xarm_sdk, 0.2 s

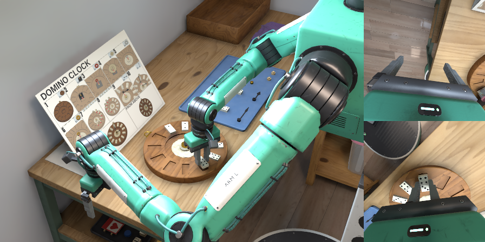R 428 64 61, -1 1 -100, 50 87 0, 23. L 575 401 122, 0 0 -100, 0 -100 0, 110. Base. Camera -80 1058 1155, 39 -66 -64, -87 -49 -2
right.set_servo_cartesian([427.7, 63.6, 60.7, 180.0, -0.6, 150.1])
right.set_gripper_position(178)
left.set_servo_cartesian([574.5, 401.4, 121.5, 179.9, 0.1, 0.0])
left.set_gripper_position(850)
base.move(0.0, 0.0, 0.0)

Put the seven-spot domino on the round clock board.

right.set_servo_cartesian([427.5, 63.2, 60.9, 180.0, -0.6, 150.0])
right.set_gripper_position(116)
left.set_servo_cartesian([574.5, 401.5, 121.5, 179.9, 0.1, 0.0])
base.move(0.0, 0.2, 0.0)
